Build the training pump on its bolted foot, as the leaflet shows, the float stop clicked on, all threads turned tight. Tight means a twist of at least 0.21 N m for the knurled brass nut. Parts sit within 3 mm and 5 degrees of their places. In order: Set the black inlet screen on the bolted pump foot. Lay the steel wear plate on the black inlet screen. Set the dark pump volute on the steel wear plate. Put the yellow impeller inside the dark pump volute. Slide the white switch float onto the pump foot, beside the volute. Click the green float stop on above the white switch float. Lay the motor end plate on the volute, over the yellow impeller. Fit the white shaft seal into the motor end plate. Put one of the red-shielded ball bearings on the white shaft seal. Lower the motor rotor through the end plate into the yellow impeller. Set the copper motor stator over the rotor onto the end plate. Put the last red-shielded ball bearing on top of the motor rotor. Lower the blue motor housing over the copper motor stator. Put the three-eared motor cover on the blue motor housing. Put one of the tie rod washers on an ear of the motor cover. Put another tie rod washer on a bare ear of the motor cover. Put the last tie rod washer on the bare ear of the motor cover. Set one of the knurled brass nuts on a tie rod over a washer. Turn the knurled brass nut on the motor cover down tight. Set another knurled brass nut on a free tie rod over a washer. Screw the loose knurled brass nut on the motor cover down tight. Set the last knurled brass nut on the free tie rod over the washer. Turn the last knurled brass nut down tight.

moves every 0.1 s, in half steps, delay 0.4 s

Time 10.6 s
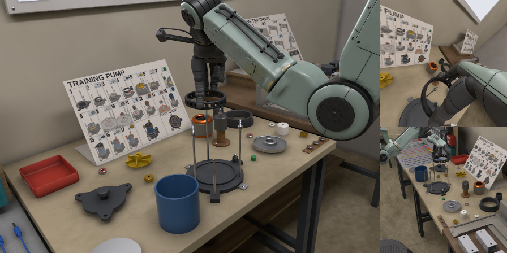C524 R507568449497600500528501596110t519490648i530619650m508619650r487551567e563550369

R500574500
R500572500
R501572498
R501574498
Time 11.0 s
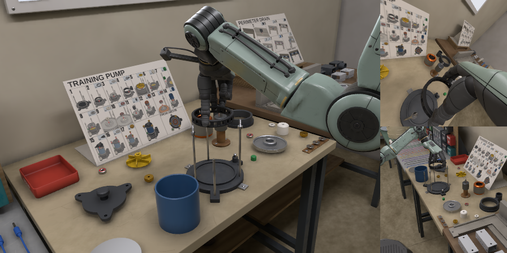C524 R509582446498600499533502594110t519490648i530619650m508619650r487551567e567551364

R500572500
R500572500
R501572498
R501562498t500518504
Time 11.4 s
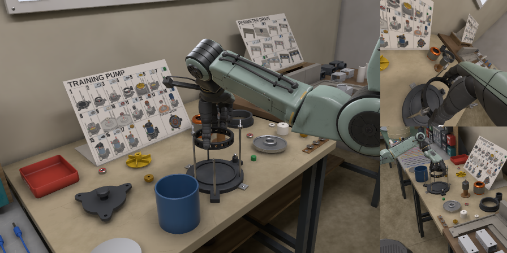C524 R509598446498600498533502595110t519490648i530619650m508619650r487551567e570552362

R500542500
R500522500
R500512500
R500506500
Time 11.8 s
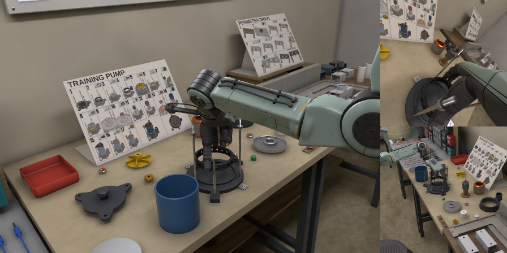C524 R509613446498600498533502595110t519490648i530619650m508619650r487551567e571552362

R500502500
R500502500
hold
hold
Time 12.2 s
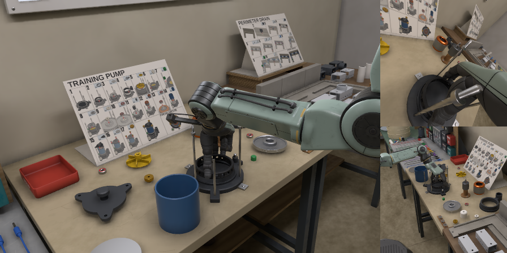C524 R509617446498600499533502595110t519490648i530619650m508619650r487551567e571552362

hold
R503508500502500501500
R504516498503500502500
R502518497
R500514500
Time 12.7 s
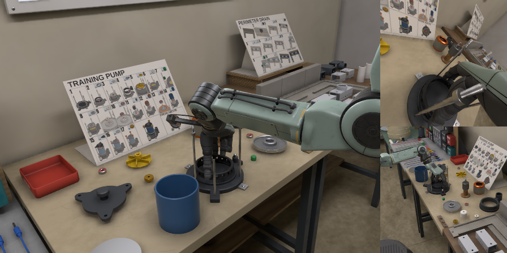C524 R509617446498600499532502595110t519490648i530619650m508619650r487551567e571552362

R499508502
hold
hold
hold
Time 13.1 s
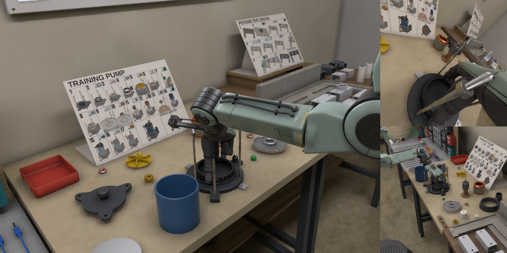C524 R510620446497600500532501595110t519490648i530619650m508619650r487551567e571552361

Rt500509502i500494501m501496500
Rt500501500i500499500m500499500
Rt500499500i500501500m500501500
hold
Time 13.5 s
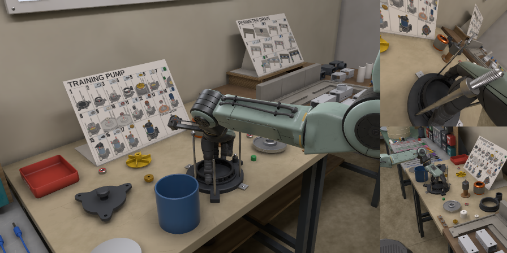C524 R510621446497600501533500595110t519490648i530619650m508619650r487551567e571552361

Ri500501500m500502500
Ri500501500
Ri500503500m500504501
Rm500504501
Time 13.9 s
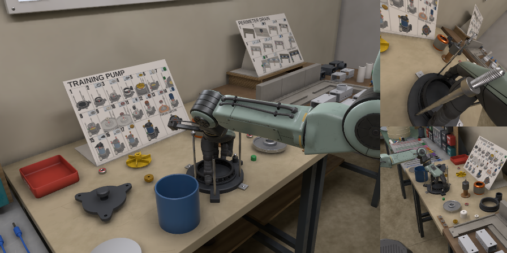C524 R510621446497600501533500595113t519487648i531620650m508619649r487551567e571552361

hold
Rm500501500
hold
hold
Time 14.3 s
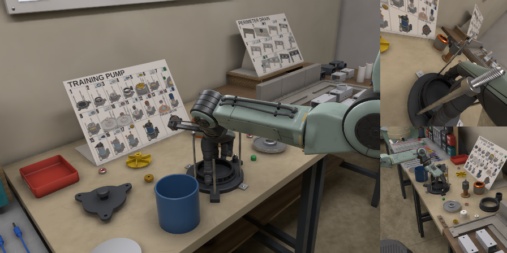C524 R510621446497600501532500595115t519488648i531624650m508624650r487551567e571552361

Rm500499500
hold
hold
Rm500499500
Rm500498500
hold
hold
hold
hold
hold
Rm499498500
hold
hold
Rm500498500
hold
hold
hold
Rm501499500
hold
hold
Rm500499501
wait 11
Rm500499500
hold
hold
hold
hold
hold
R500494500m500499500
R500480500
R500460500m500501500r500499501
R500442500t500499500i500502500m500503500r500498506
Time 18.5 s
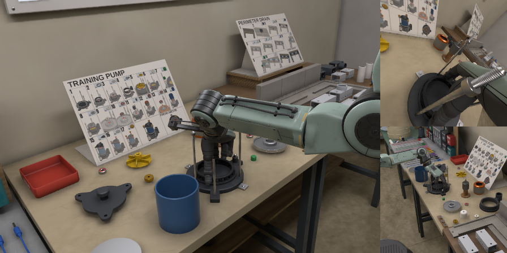C524 R510621446497600500532500595115t519488648i531624650m508623650r487551567e571552361

R500434500r500497508
R500432500r500498508
R500432500r500500506
R499430502r500500504
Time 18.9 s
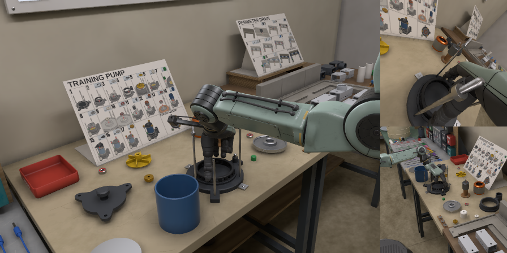C524 R510615446497600500532501595115t519488648i531624650m508623650r487551568e572552361

R499430502r500500503
R500430500m501501500
R500432500
R500432500
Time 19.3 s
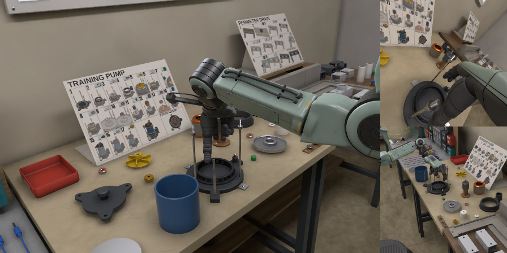C524 R510600446497600500533501595115t519487648i531624650m508625650r487548578e571552361

R500442500
R499456502
R500474500
hold
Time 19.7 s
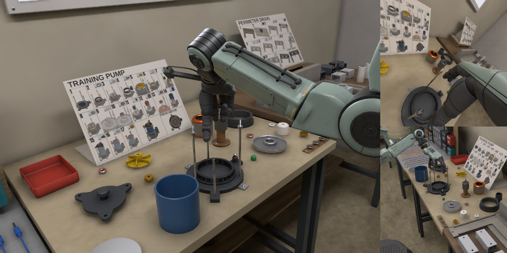C524 R510584446497600501533501595115t519487648i531624650m508626650r487548580e569552363

R500498500
hold
hold
Ri499501500m500498500
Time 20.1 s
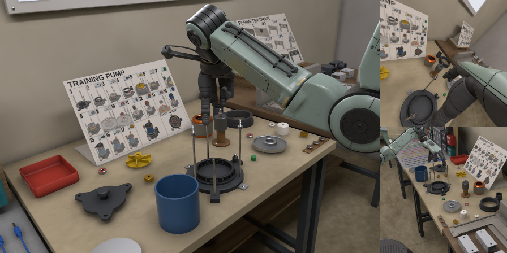C524 R510576446497600500533501595115t519487648i531624650m509626650r487548580e567551365

Ri497501499m498482500
Ri493501499m498445482
Ri492501499m499437458
Ri493500499m501453445
Ri496500500m502482460
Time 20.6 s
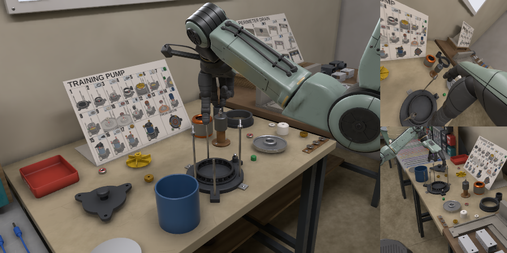C524 R510576446497600500533501595115t519487648i530624649m508620650r487548580e567551365

Ri498500500m501495482
Rm500499495
hold
hold
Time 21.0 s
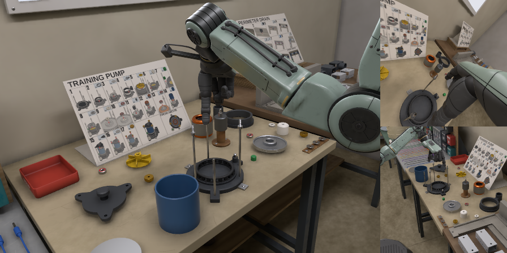C524 R510576446497600500533501595083t519487647i521625648m508553595r487548580e567551365

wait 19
Rt500508501i499492501
Rt500511501i499488501
Rt500512501i500488501
Rt500511500i500490500
Rt500511500i500490500
Rt500510499i500489497
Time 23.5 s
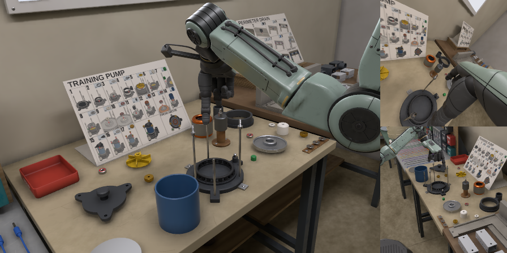C524 R510576446497600500533501595074t519492648i519619649m508552590r487548580e567551365

Rt500509494i500490491
Rt501511486i501490486
Rt502509484i502494489
Ri501497492
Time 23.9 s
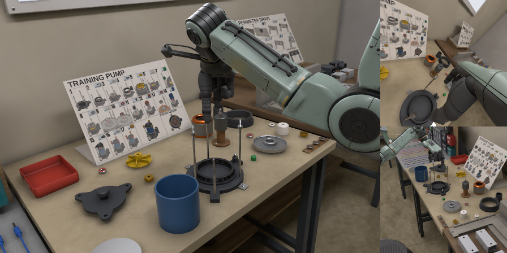C524 R510576446497600500533501595053t519507649i519605650m508552590r487548580e567551365

Rt500503493i501497494
Rt501502496i501498496
hold
hold
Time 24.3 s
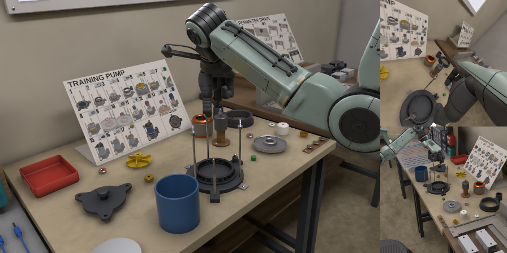C524 R510576446497600500533501595033t521520634i521592635m508552590r487548580e567551365

hold
hold
R489500484500498500500
R476500465500496503500
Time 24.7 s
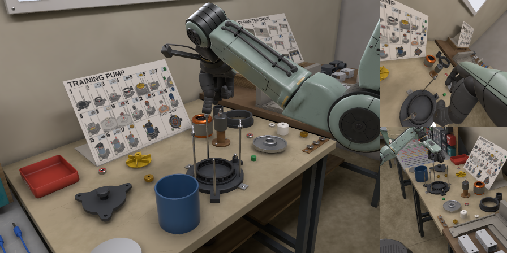C524 R510576446497600500533501595029t522523629i522589630m508552590r487548580e567551365

R464504444500494503500
R454510428500492503500
R450518420500490503500
R450524420500490503500
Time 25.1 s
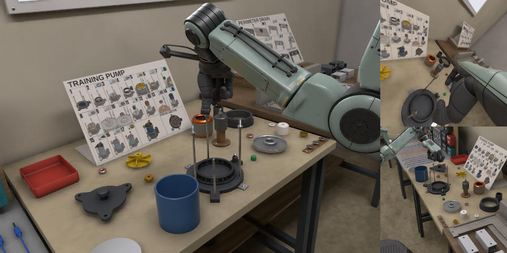C524 R507576442496600500531501595029t522523628i522590630m508552590r487548580e567551364

R448530422499490504500
R447536424498490503500
R449542425498490503500
R448542426498490503500
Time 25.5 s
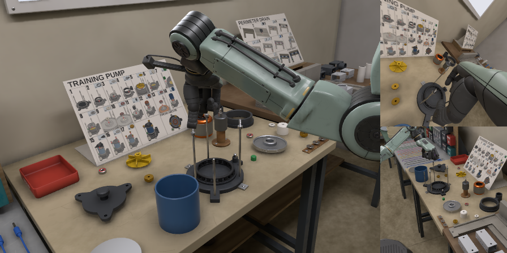C524 R496579426495600502525500597029t522523628i522590630m508552590r487548580e569552359

R449544428498490503500
R450544426499490504500
R450546426499490504500
R449544428498490503500
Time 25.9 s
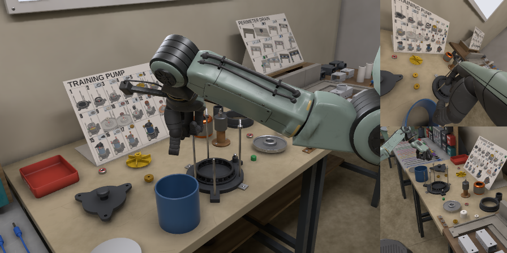C524 R485588409493600501517500598029t522523628i522590630m508552590r487548580e568552356

R449544428498490503500
R449544428498490503500
R450542426498492503500
R449540425499492504500
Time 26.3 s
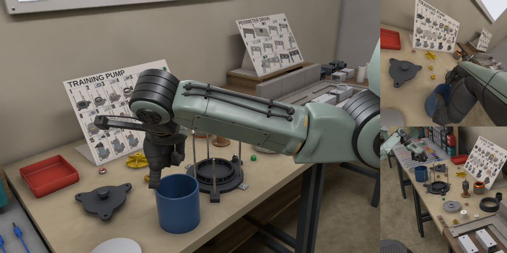C524 R474598392491600500510501599029t522523628i522590630m508552590r487548580e565552353

R450540426499492504500
R451542429498492503500
R456548438498492503500
R469552452498494503500
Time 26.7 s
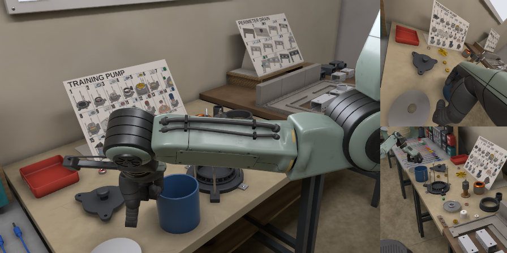C524 R462607376489599500504501600029t522523628i522590630m508552590r487548580e558550350

R483540473
R494526491
R500516500
R500508503
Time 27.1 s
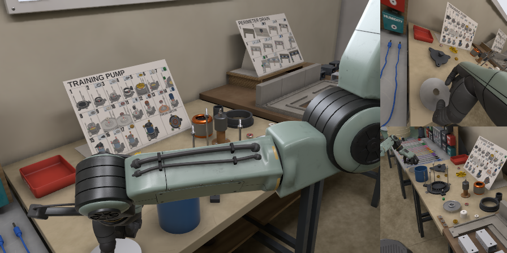C524 R453618362487599499498501600029t522523628i522590630m508552590r487548580e549547346

hold
R500502500
R500502500
hold
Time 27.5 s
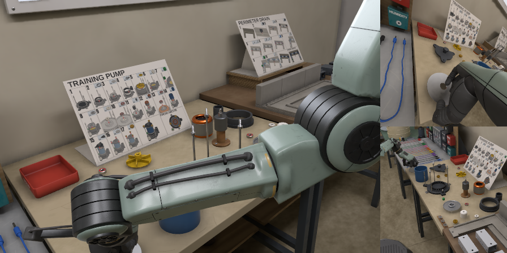C524 R452622361487599498498502600029t522523628i522590630m508552590r487548580e547547345

hold
R500514500
R499526502
R499528502
R500524500
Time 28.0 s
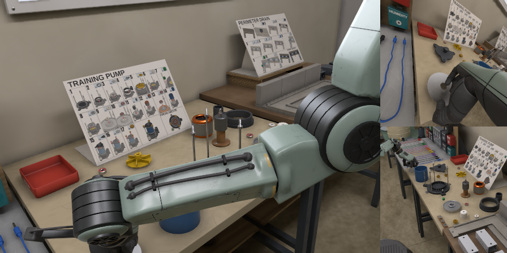C524 R452623361486599498498502600029t522523628i522590630m508552590r487548580e547547346

R502518501
R502512501
Ri500501500
Rt499500500
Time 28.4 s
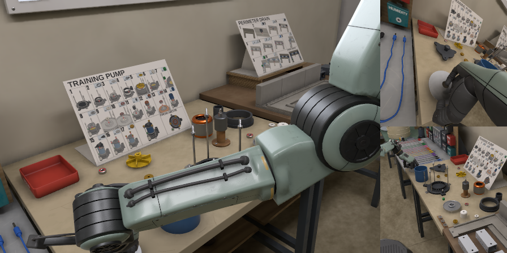C524 R452628361487599498498502600029t522523628i522590630m508552590r487548580e545546345

hold
R500506500t500501500i500499501
Rt500505500i500496501
hold
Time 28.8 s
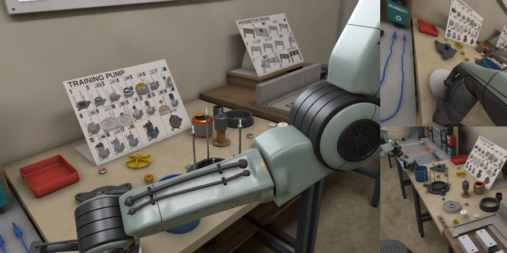C524 R452629361486599499498501600029t522523628i522589630m508552590r487548580e545546345

Rt500504500i500496500
Rt500499500i500495500
hold
hold
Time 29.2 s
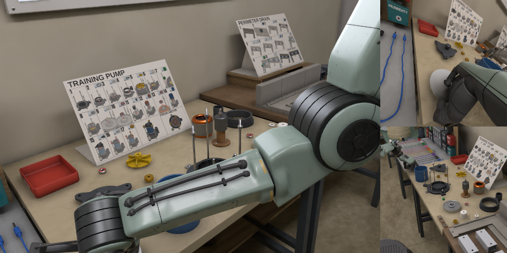C524 R451629361486599499498501600024t522526629i522586630m508552590r487548580e545546345

Ri500495500
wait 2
Rt501504499i501496498m500500498r500500499
Rm500500497r500501498
Rt500504499m500500497r500501497
Rm500500498
R500504500m500500498r500500498
R500498500
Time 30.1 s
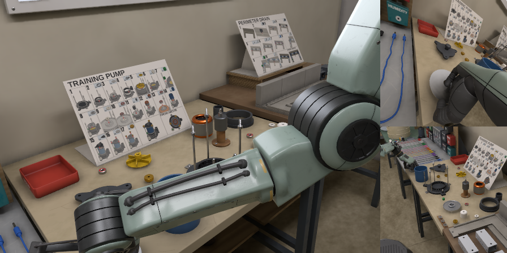C524 R452629361486599499498501600023t522525629i523584630m508552588r487548579e545546345

R500492500
R500482500
R502474501t500503499i501494499m500500499
R502472501r500500499
R501474498
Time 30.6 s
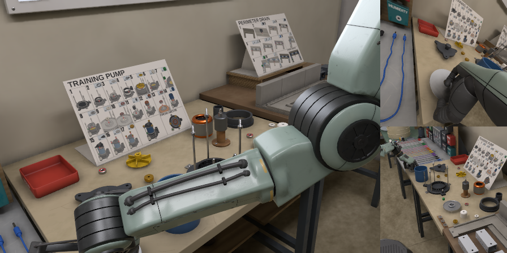C524 R452629361486599498498502600023t522526629i523585630m508552585r487549576e545546345

R500484500
Rt500503499i501493497m500500499
R500498500
Rt500504498i501492496r500500499
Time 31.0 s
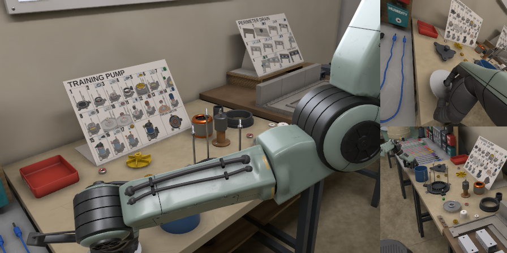C524 R452624361486599497498502600022t522527629i523585632m508553585r487549575e547547346

R502492501
R505476506503494500500t500506498i501491496m500500499r500501499
R510458513503488500500
R521444523502478501500t500507498i502490495m500500498r500501499
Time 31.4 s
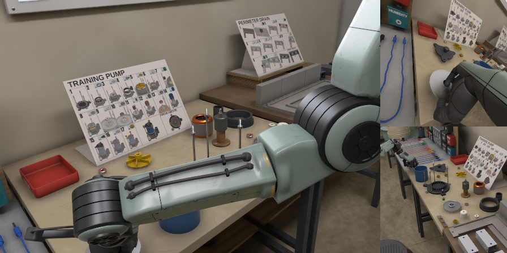C524 R452623361487599497498502600022t522527629i523585632m508553584r487549575e547547346

R531438535504468501500
R538438543504466501500t500508498i502488495r500500498
R538440546504464501500
R540442550506464502500t500509497i502487494m500500499
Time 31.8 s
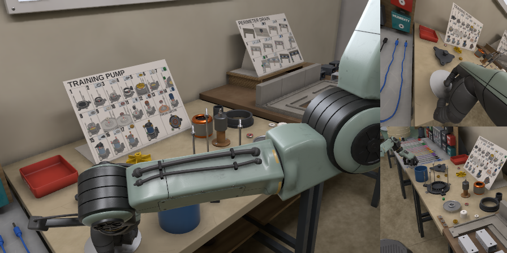C524 R454615364487599497488502599022t522527629i522585632m508553582r487550574e554549348

R545446553505464504500
R550448557503464502500t500511497i502486494m500501498r500500499
R554450562503464502500
R552452564503466502500t501512496i503485493r500501499
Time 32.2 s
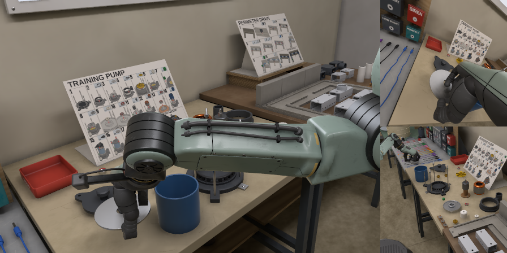C524 R462602374487599496462499592022t522527629i522584631m508553581r487550572e571553351

R552458564503468502500
R549460561503470502500t501513495i503484492m500500499r500501499
R548464560504472501500
R545466561504474501500t501514495i503483492m500500498r500500499
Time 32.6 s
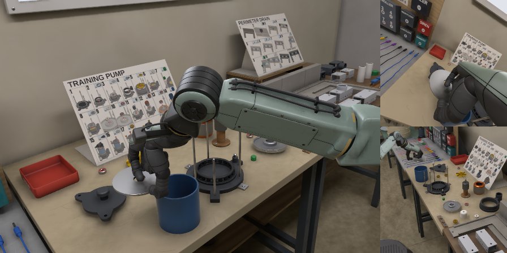C524 R474591387487599494438497578023t522527629i522584631m508554579r487550571e586553351

R545466561502474501500
R545466561502472501500t501516495r500500499
R545468563503472500500i503482491m500500499r500500498
R547470567501472498500
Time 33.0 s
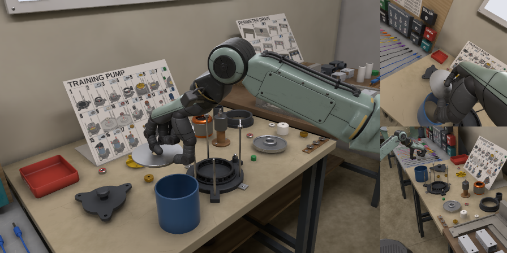C524 R484584401488599492422495562023t522527629i522584631m508554578r487551570e589553348

R549470571501470498500
R554474578501466498500
R558476583501464496500
R560482584501464496500
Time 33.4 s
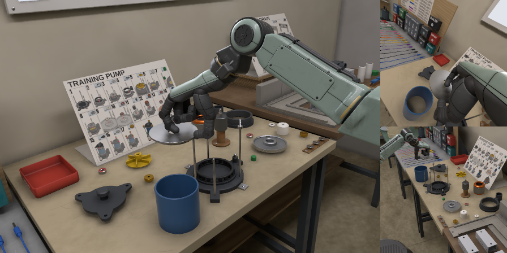C524 R495577415489599490410495544023t522527629i522584631m508554577r487551568e583553351

R561490582500464497500
R556504576500468497500
R547518565500474497500
R529536539500482497500
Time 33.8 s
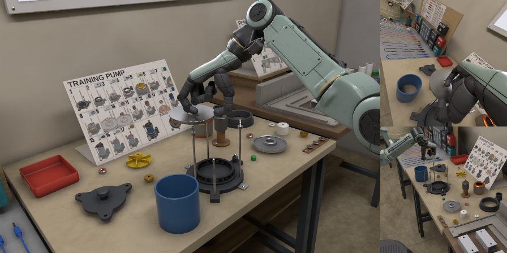C524 R507572432493599489402496519023t522527629i522584631m508554577r487551568e576552367

R512552517501492498500
R503564502
R500572497
R500574497
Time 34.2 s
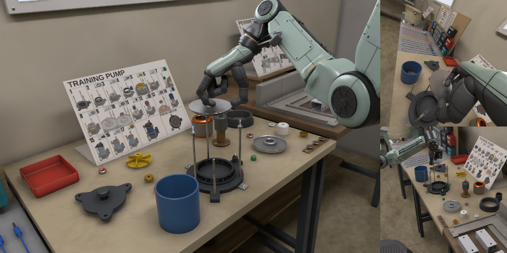C524 R518576446497599487400497498023t522527629i522584631m508554577r487551567e574549381

R501572498
R500572500
R500572500
R500572497
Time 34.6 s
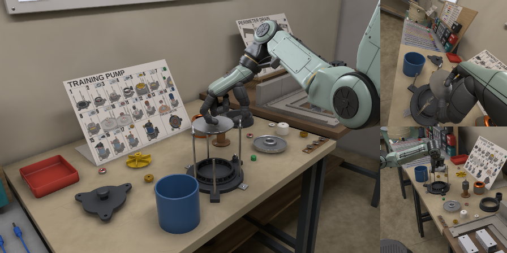C524 R518592446498599487400497497023t522527629i522584631m508554577r487551567e575550378

R500566497
R500546500
R502526501
R500514500
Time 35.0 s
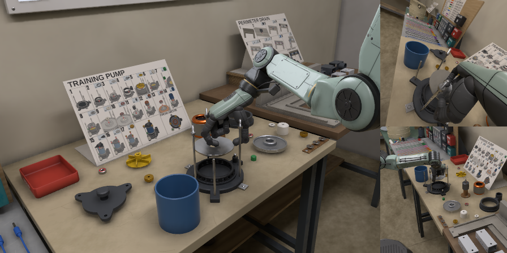C524 R518609446498599487400497498023t522527629i522584631m508554577r487551568e575550377

R501506498
R500500500
R500500500
hold
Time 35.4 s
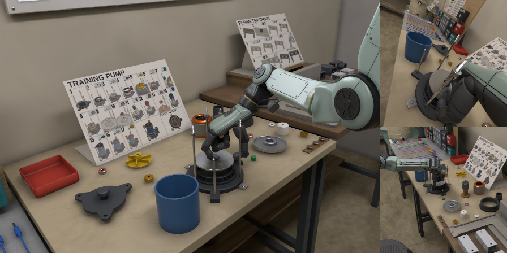C524 R518617446498599487400497498023t522527629i522584631m508554577r487551568e575550378

hold
hold
R501504498497500500500
R501510498496500499500
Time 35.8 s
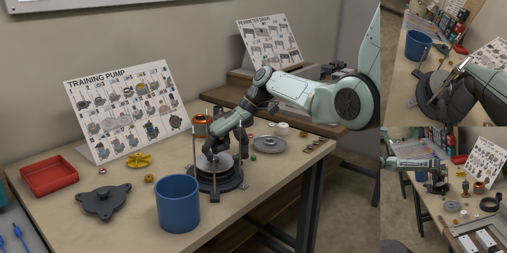C524 R518618446498599487400497498023t522527629i522584631m508554577r487551567e575550378

R502512501
R500512500
R501512498500500500500
R501508498
R500502500
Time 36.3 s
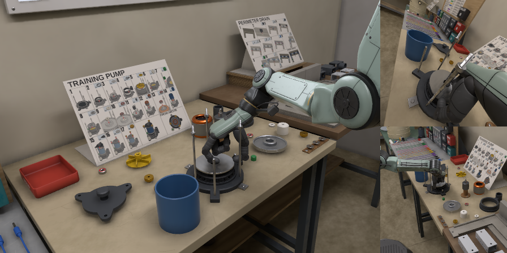C524 R518620446498599486400498498023t522527629i522584631m508554577r487551567e574549379

R500500500
hold
hold
R500502500500500500500t501508498i502490496
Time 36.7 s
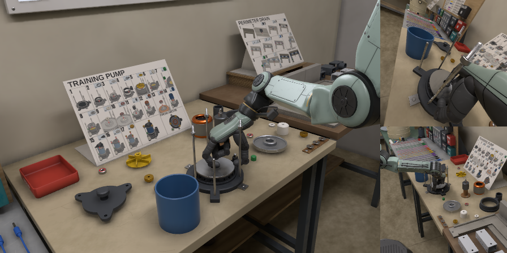C524 R518622446499599485400499498023t522527629i522584631m508554577r487551567e574549380

Rt500500501i500499500
Rt500499500i500501500
hold
Rt500498500i500502500
hold
Rt499494502i499506500m500500501r500500501
Rt499496501i499506499m500499506r500498506
Rt500499499i499503499m500498509r500497508
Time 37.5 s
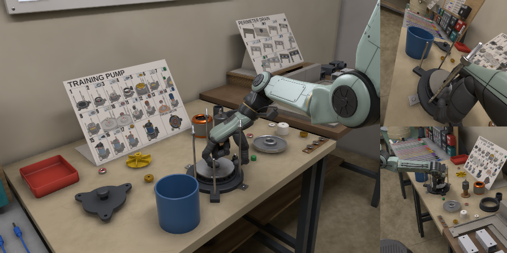C524 R518622446499599486400499498024t522526629i522585631m508554577r487551567e574549380

Rm500499509r500498508
R500492500i500499500m500500506r500500506
R500478500i500499500m500501504
R500460500r500500502
